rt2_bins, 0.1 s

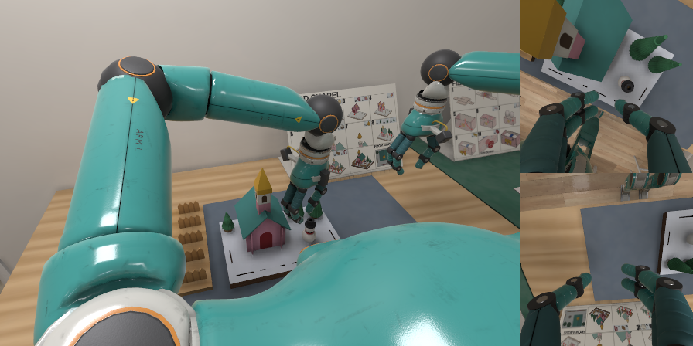R 426 -336 1022, 0 0 -100, 3 100 0, 42, tips 0 -30 145, 12 29 147, -12 29 147. L 377 -40 982, 5 6 -100, 41 -91 -4, 22, tips 0 20 146, 12 -19 147, -12 -19 147. Base. Camera -69 156 1429, 80 -18 -58, -24 -97 -3

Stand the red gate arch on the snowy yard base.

0 128 128 128 128 128 128 170 128 128 128 128 128 128 128 128 128 118 143 128 131 122 141 210 128 128 128 128 128 128 128 128 128 128 128 128
